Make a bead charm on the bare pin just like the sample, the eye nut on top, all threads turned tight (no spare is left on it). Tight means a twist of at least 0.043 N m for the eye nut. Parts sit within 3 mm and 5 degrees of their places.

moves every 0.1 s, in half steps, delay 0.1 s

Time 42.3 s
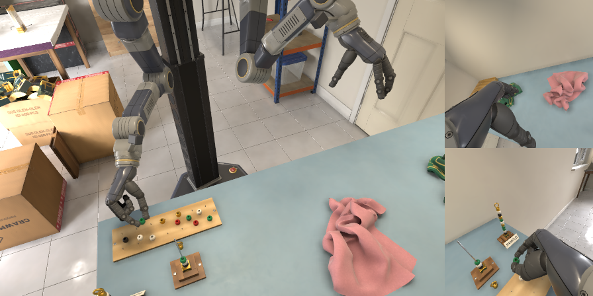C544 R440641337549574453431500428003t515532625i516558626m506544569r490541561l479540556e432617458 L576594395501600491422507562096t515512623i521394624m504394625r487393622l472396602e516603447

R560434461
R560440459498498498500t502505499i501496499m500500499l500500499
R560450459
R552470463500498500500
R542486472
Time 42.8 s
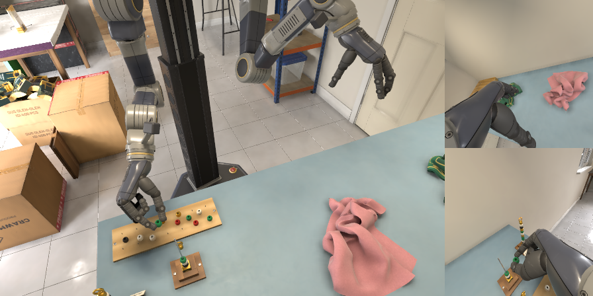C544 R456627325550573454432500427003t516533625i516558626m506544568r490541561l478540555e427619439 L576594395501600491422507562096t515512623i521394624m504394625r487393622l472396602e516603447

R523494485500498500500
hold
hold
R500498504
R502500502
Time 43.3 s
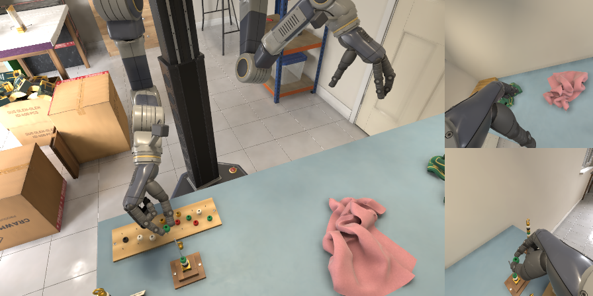C544 R459626323550573454432500426003t516533625i516558626m506544568r490541561l478540555e426619436 L576594395501600491422507562096t515512623i521394624m504394625r487393622l472396602e516603447

R508500492
R515498485
R517498483
R515502487
R508502494
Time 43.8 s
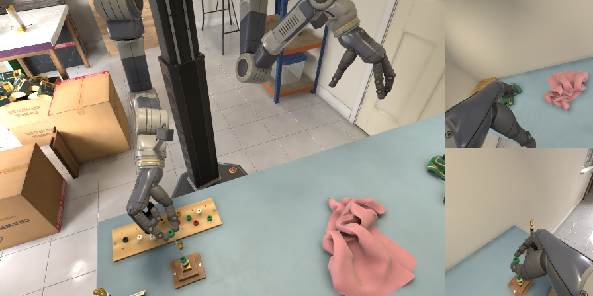C544 R462627319550573454432500426003t516533625i516558626m506544568r490541561l478540555e426619431 L576594395501600491422507562096t515512623i521394624m504394625r487393622l472396602e516603447

R504504500
R502506500
R500508502
R500508502
R500510502
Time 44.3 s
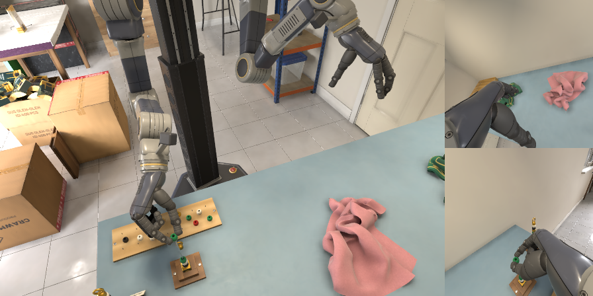C544 R463629319550573454432500426003t516533625i516558626m506544568r490541561l478540555e426619431 L576594395501600491422507562096t515512623i521394624m504394625r487393622l472396602e516603447

R500518502
R500528502
R498546504
R500560504
R500568502
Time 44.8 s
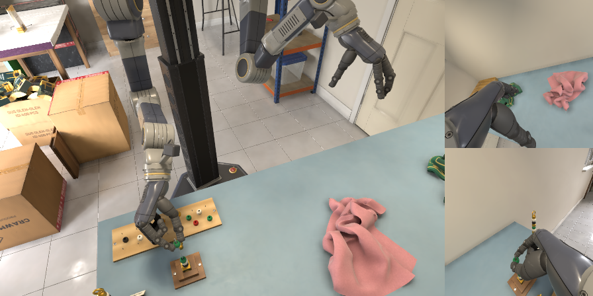C544 R463638319550573454432500426003t516533625i516558626m506544568r490541561l478540555e426619433 L576594395501600491422507562096t515512623i521394624m504394625r487393622l472396602e516603447

R500568502
R498554502
R500536502t500504499i500497499
R500518502t500501500i500499500
R500506504t500499500i500501500
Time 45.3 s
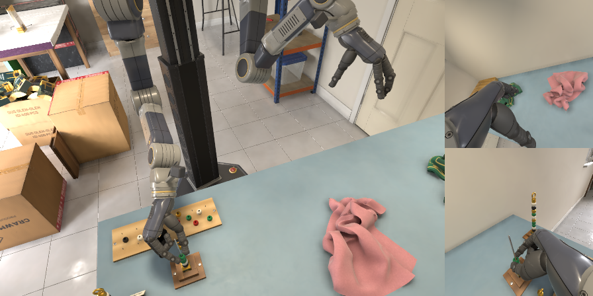C544 R463652319550573454432500426004t516533625i516559626m506544568r490541561l478540555e426619436 L576594395501600491422507562096t515512623i521394624m504394625r487393622l472396602e516603447

Rt500498500i500502500
R500498502t500496500i500503500
Rt500495500i499504500
Ri499507500m500500502r500500502l500500502
Ri499505499m500499504r500499503l501499503
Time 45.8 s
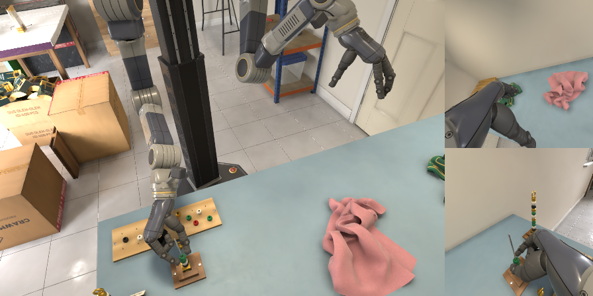C544 R463653319550573454432500426010t516528625i516562626m506544568r490541561l478540555e426619436 L576594395501600491422507562096t515512623i521394624m504394625r487393622l472396602e516603447

Rt500500499l500499504
Rm500499503r500500502
Rm500500502r500500502l500500502
hold
R498498506m500501501r500500502
R483500519
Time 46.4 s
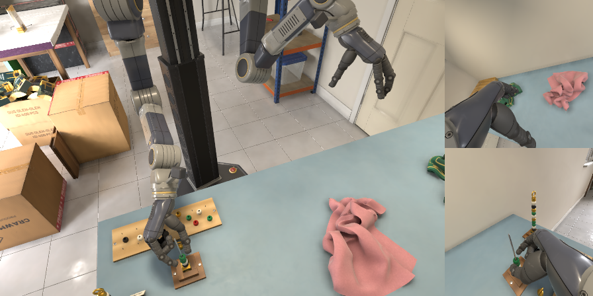C544 R463653319550573454432500426012t516527624i515566625m506543573r490540565l478539559e426619436 L576594395501600491422507562096t515512623i521394624m504394625r487393622l472396602e516603447

R468502538
R468508566
R475516589e499490590
R482522599e494482596
R488524601
